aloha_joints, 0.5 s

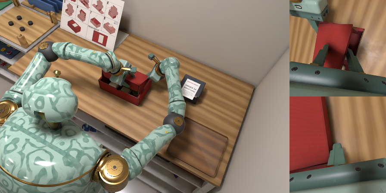R joints 101 25 -71 61 130 -92 -33, 696 -97 869, 7 57 -82, 99 2 10, 0. L joints 120 12 -84 97 109 -96 23, 569 -56 949, 39 -26 -88, -92 -2 -40, 48. Torso joints 149. Base. Camera -15 -395 1821, 51 22 -83, 46 -89 5
[2.102, 0.218, -1.462, 1.692, 1.906, -1.667, 0.406, 0.44, 1.763, 0.436, -1.234, 1.059, 2.272, -1.608, -0.573, 0.00, 0.149, 0.000, 0.000, 0.000]

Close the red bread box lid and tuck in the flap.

[2.071, 0.213, -1.469, 1.660, 2.079, -1.680, 0.403, 0.69, 1.762, 0.435, -1.234, 1.060, 2.270, -1.605, -0.573, 0.00, 0.149, 0.000, 0.000, 0.000]
